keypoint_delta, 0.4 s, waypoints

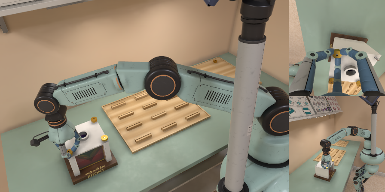R -303 721 586, 2 100 -1, -14 1 99, 18, tips 0 -17 146, 15 9 145, -13 10 146. Base. Camera 876, -2 62 78, 100 4 0

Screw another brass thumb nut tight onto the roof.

R500500500497500514503500486t500521489i473489483m519476482 B500500500
